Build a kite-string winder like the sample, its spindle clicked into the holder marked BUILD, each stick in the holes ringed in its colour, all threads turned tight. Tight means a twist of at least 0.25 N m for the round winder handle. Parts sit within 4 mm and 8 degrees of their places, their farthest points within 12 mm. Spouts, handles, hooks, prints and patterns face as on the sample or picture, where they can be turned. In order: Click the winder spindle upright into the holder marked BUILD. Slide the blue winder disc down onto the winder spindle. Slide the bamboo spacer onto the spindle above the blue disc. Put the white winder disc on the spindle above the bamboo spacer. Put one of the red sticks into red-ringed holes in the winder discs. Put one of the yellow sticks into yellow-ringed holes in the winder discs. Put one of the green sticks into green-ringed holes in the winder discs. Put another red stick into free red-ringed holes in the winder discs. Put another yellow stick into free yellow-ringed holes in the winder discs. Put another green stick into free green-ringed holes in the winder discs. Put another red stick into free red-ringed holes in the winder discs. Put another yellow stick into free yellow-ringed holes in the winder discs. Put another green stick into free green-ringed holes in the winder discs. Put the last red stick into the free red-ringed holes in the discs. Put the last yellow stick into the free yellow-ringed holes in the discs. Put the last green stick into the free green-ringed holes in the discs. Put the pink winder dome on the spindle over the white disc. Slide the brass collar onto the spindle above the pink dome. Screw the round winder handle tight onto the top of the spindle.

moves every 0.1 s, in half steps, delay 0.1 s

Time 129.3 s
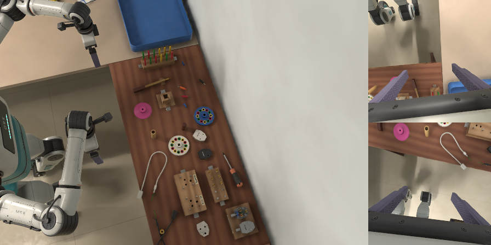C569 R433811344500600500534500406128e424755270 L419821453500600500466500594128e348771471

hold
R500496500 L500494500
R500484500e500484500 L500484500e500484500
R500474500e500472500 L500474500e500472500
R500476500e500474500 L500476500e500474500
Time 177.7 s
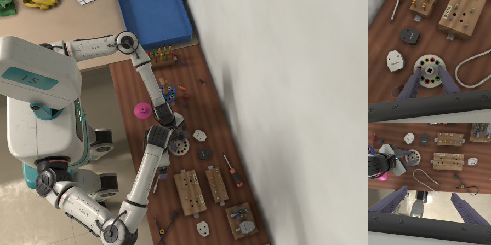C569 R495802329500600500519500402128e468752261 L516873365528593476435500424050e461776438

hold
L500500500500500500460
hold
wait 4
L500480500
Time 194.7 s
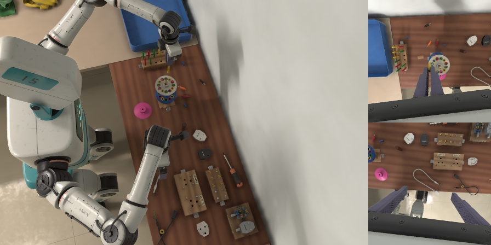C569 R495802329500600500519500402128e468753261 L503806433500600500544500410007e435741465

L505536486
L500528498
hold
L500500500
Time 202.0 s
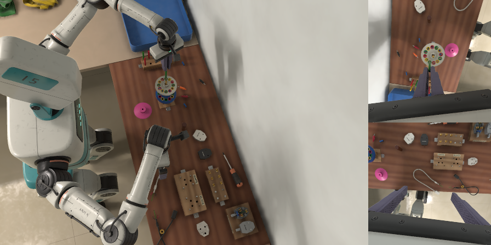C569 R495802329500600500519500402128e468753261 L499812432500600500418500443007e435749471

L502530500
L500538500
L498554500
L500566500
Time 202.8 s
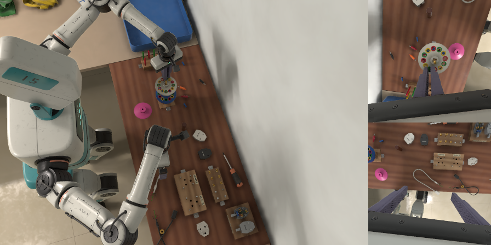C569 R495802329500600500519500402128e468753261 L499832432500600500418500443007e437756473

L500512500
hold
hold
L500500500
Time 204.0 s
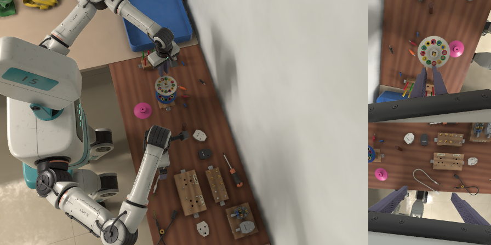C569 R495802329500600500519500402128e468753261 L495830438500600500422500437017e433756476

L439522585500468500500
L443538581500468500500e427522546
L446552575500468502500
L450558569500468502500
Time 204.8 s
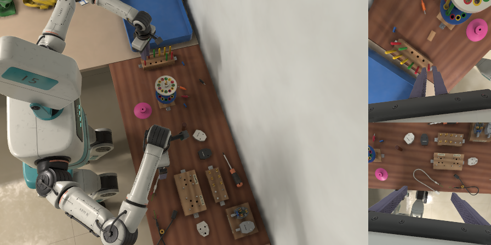C569 R495802329500600500519500402128e468753261 L473848468500600500455500411017e405767494

L496532506
L500518502
L502506500
hold
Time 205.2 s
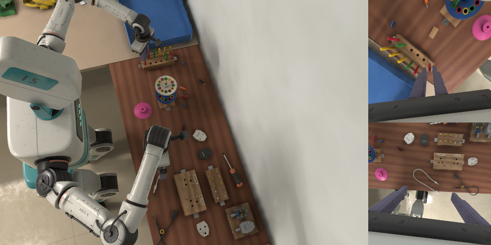C569 R495802329500600500519500402128e468753261 L473853469500600500457500410017e404770495

L500500500500500500483
hold
hold
hold
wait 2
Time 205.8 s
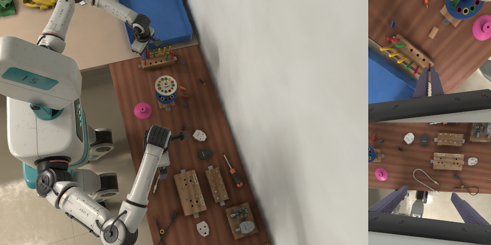C569 R495802329500600500519500402128e468753261 L473853469500600500457500410007e404770495

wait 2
L500478500
L500454500
L500426498e492476498
L502406498e494468496
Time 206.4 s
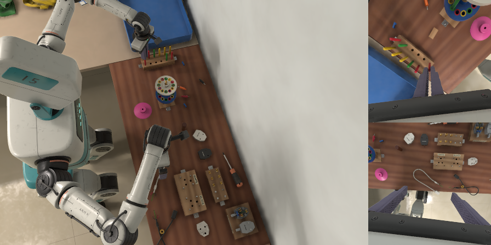C569 R495802329500600500519500402128e468753261 L473847469500600500457500410007e402767495

L507396490
L513400477
L529420450
L544438426
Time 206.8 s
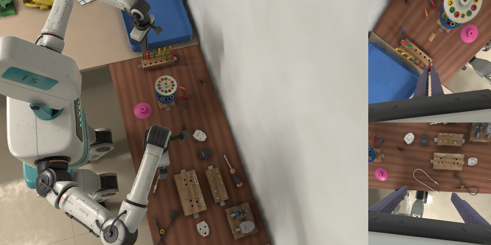C569 R495802329500600500519500402128e468752261 L474827466500600500457500410007e404762493

L551446417e568450458
L551448415e565450452
L551446415
L549450417
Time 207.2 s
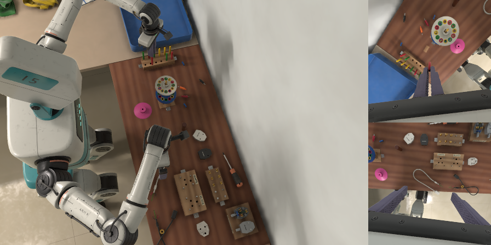C569 R495802329500600500519500402128e468753261 L486813447500600500457500410007e422749481

L544466424
L538486436
L524514461
L509534484
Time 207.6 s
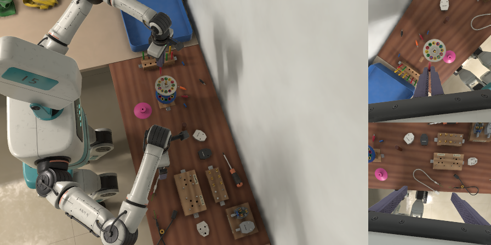C569 R495802329500600500519500402128e468753261 L494807433500600500457500410007e431746473

L502526498
L500508502
hold
hold
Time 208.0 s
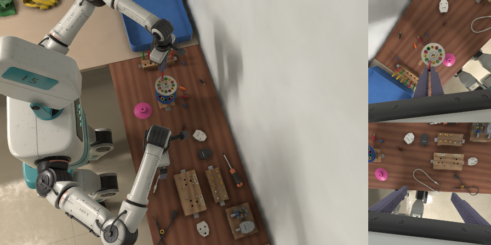C569 R495802329500600500519500402128e468753261 L495811431500600500457500410007e432747472

L498510500
L498522500
L500530502
L500538502e502506502
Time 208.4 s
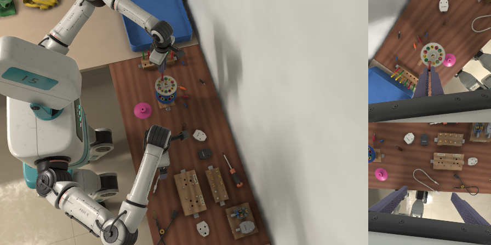C569 R495802329500600500519500402128e468753261 L495815431500600500457500410007e433749473

L500554500
L500566498
L500568500
L500558500
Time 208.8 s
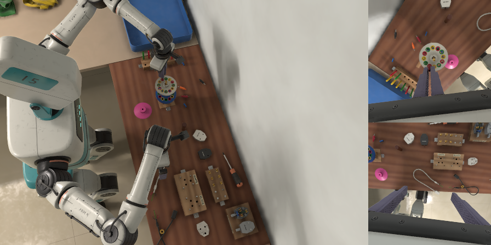C569 R495802329500600500519500402128e468753261 L495829431500600500457500410007e434753474

L500540500
L500526500500500500510
L498512500
L500504500
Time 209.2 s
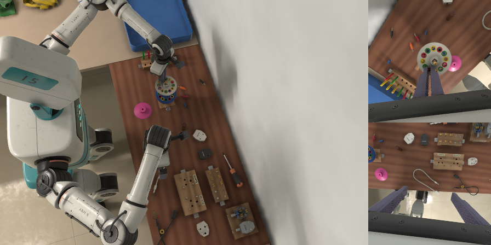C569 R495802329500600500519500402128e468753261 L495835431500600500457500410007e435755475

hold
hold
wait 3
L494480506
L485464515
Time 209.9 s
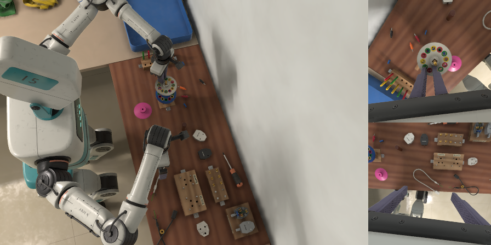C569 R495802329500600500519500402128e468753261 L495835431500600500457500410017e435756475

L460470538
L436488563
L425500580e413512559
L431506586e411522555
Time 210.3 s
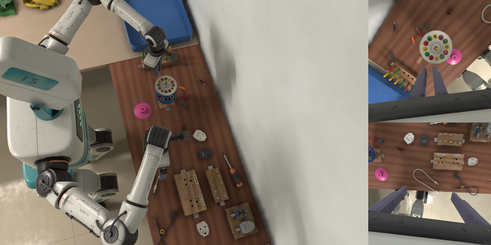C569 R495802329500600500519500402128e468753261 L485830441500600500457500410017e420756485

L453518592e425530544
L480532599e446534531
L515544597e479528515
L539550590e512520501
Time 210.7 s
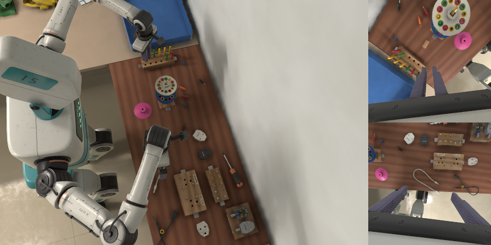C569 R495802329500600500519500402128e468753261 L477835462500600499457499410017e408762492

L551552583e528514494
L554552575
L545546559
L532540540
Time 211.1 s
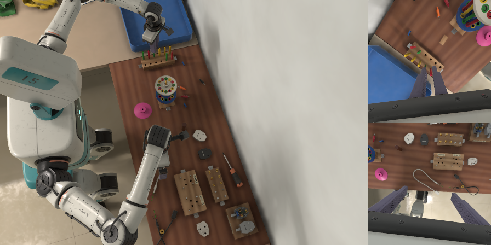C569 R495802329500600500519500402128e468753261 L487846479499600499457499410017e415766490

L519536521
L508532506
L502520500
hold
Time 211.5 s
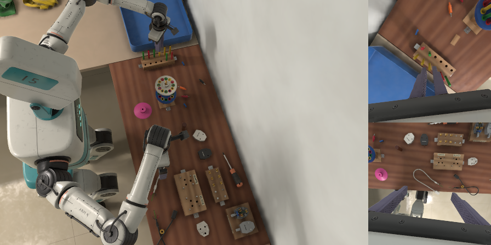C569 R495802329500600500519500402128e468753261 L490853483499600500457500410017e418769490

hold
L500500500500500500483
L500500500
hold
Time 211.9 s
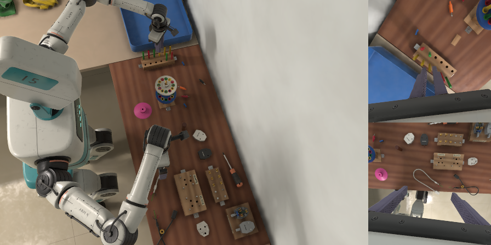C569 R495802329500600500519500402128e468753261 L490853483500600500457500410015e418769490

hold
hold
hold
L500478500
L500454500
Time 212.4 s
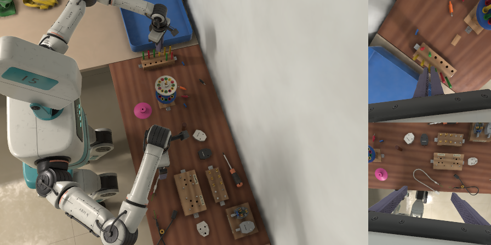C569 R495802329500600500519500402128e468753261 L490854483500600500457500410007e418769490

L500428500
L500408498
L501398490e494460492
L501402474500500500500
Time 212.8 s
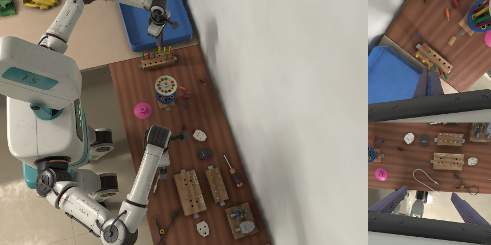C569 R495802329500600500519500402128e468753261 L490836483500600500457500410007e416762489

L501424444
L503446414
L503456402
L504456398
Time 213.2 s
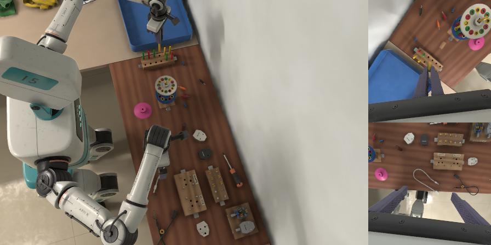C569 R495802329500600500519500402128e468753261 L491822472500600500457500410007e417757487

L504456398e528464469
L502456398e530460464
L504456400
L503460402
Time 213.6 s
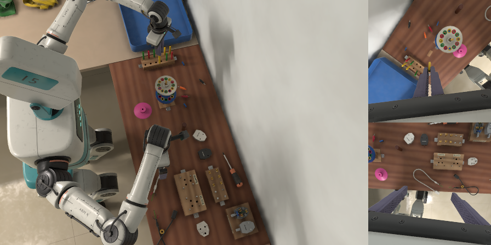C569 R495802329500600500519500402128e468753261 L491811447500600501457500410007e425747478

L503476410
L502496426
L500520456
L501534484
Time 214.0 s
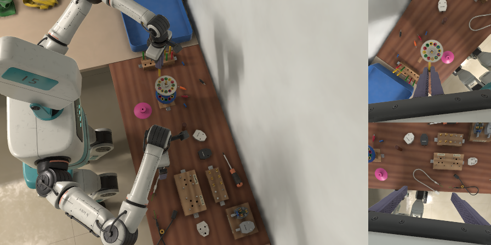C569 R495802329500600500519500402128e468753261 L492807429500600500457500410007e431745472

L500526498
hold
hold
hold
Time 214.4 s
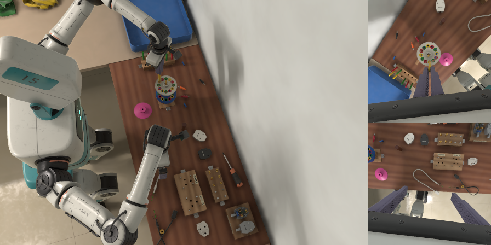C569 R495802329500600500519500402128e468753261 L492812428500600500457500410007e431746472

L502510502
L502520502
L502530500e504502498
L500538500e506506500
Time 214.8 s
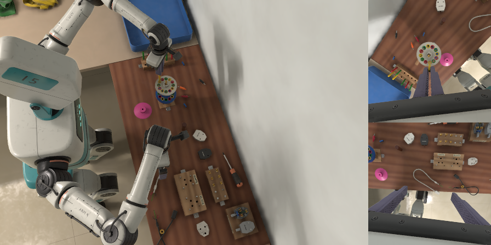C569 R495802329500600500519500402128e468753261 L492814428500600500457500410007e432747473

L500554498
L498568500500500500500
L500566500
L500556498
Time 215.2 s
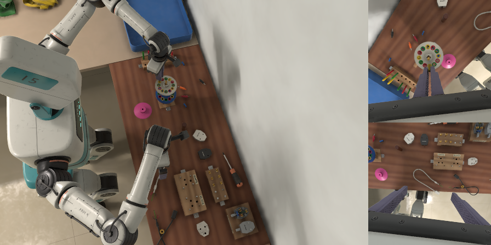C569 R495802329500600500519500402128e468752261 L492828428500600500457500410007e434751474

L500540500
L500526500500500500510
L500512500
L500504500
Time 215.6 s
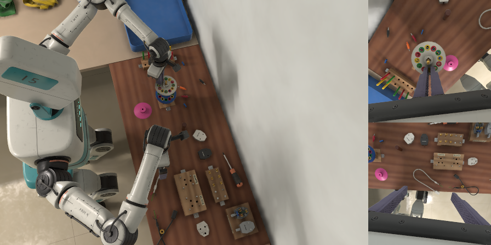C569 R495802329500600500519500402128e468752261 L492835428500600500457500410007e435754474

hold
hold
hold
L502480506
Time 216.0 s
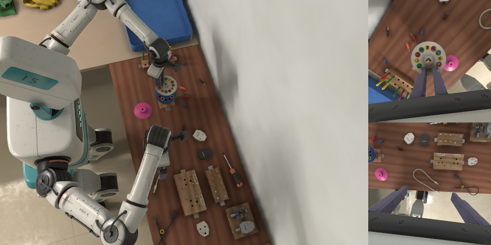C569 R495802329500600500519500402128e468752261 L492835428500600500457500410017e435754474

L503464520
L507470554
L513490587e468506528
L516508605e470514528
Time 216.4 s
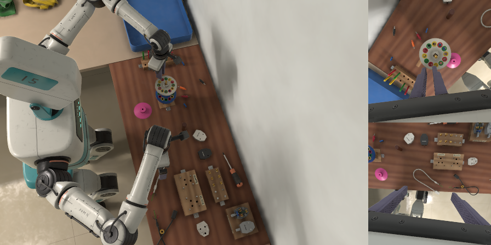C569 R495802329500600500519500402128e468752261 L494830439500600500457500410017e430754478

L516520607e474522527
L514536605e479528525
L515550599e487530519
L513558593
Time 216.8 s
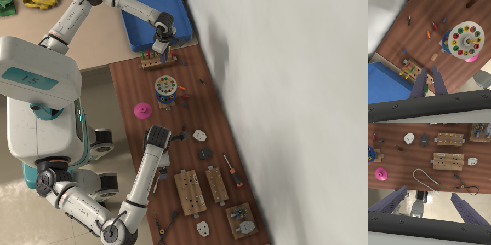C569 R495802329500600500519500402128e468753261 L497837462499600500457499410017e426760483

L513562583
L510554565
L506546542
L503538520
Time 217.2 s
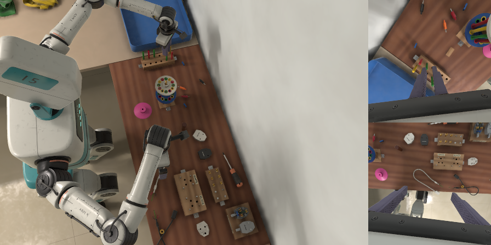C569 R495802329500600500519500402128e468753261 L499849476499600500457499410017e426766485

L502534506
L502520500
hold
hold
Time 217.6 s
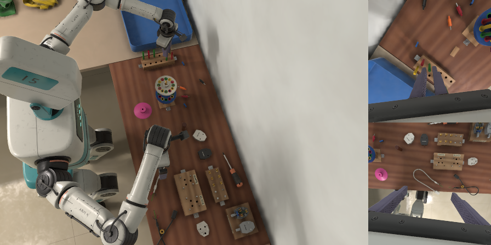C569 R495802329500600500519500402128e468753261 L499854477500600500457500410017e427768485

L500500500500500500483
hold
hold
hold
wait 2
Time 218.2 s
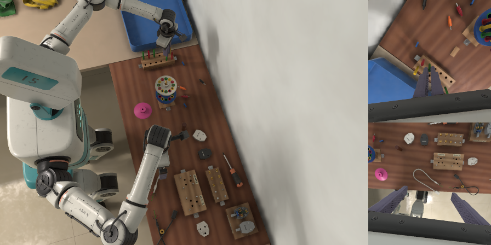C569 R495802329500600500519500402128e468753261 L499854477500600500457500410007e427768485

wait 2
L500478500
L500452500
L500422500
L500404498e490460495
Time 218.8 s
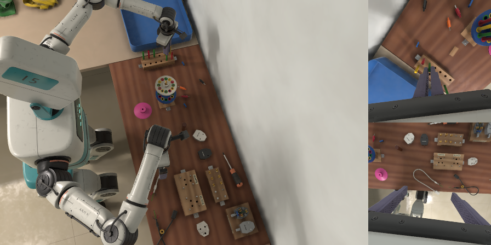C569 R495802329500600500519500402128e468753261 L499847477500600500457500410007e426765485

L499394490e490454491
L495396476500500500500e495458490
L493408452e497458486
L488420429e501460484
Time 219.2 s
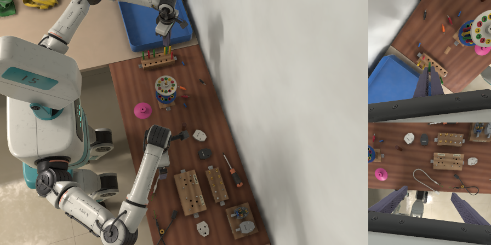C569 R495802329500600500519500402128e468753261 L499827474500600500457500410007e424758484

L487426415
L487430411
L485442407
L483454401
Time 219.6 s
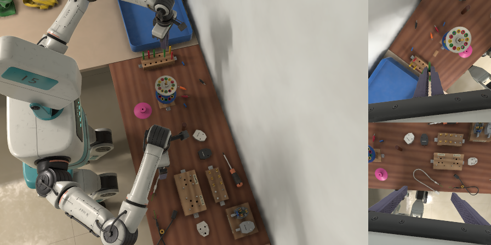C569 R495802329500600500519500402128e468752261 L496810457500600500457501410007e425749480

L484470393
L484488393e520472465
L485510405
L488526425
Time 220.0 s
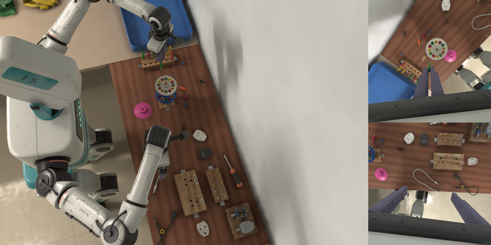C569 R495802329500600500519500402128e468753261 L492803432500600501457501410007e430742471

L494540456
L499542484
L500528498
hold
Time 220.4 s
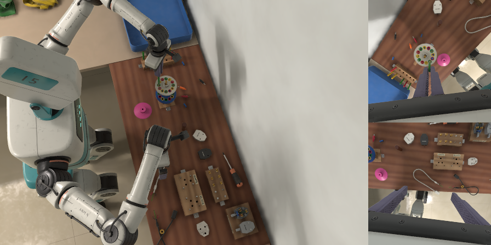C569 R495802329500600500519500402128e468753261 L491811424500600500457500410007e432744470

hold
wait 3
L500498502
hold
hold
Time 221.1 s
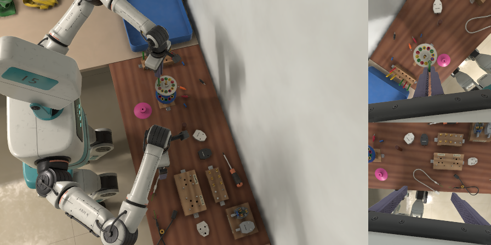C569 R495802329500600500519500402128e468753261 L491811424500600500457500410007e432744471

hold
L500510500
L500520498500500502500
L500530498
L500538498
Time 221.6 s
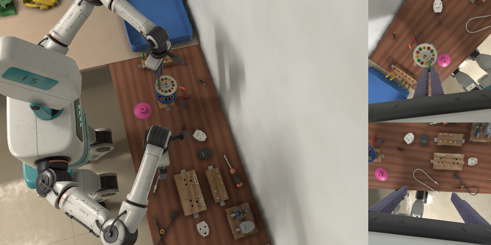C569 R495802329500600500519500402128e468753261 L491814424499600500457500410007e433745471

L498552500
L500566502e508520506
L500568500e508520504
L500558500e508518502
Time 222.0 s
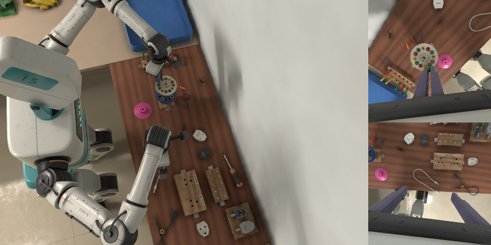C569 R495802329500600500519500402128e468753261 L491826424499600500457499410007e435750472

L500542500
L500528500500500500510
L500514500
hold
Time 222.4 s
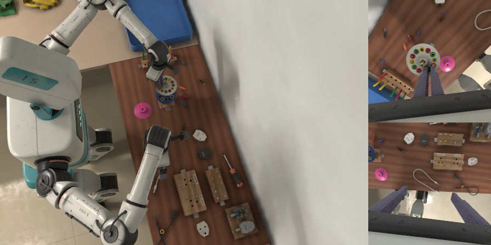C569 R495802329500600500519500402128e468753261 L491834424499600500457500410007e436752472

hold
hold
hold
L498482504
L493466514500500498500
